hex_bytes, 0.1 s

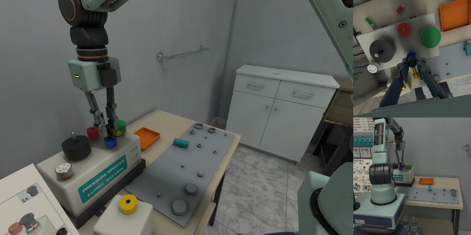R -186 255 409, 1 100 1, 53 -1 85, 21. Base. Camera 1232, 2 47 88, 100 -3 0

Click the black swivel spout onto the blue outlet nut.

7FF80081C800800800EE4800800800
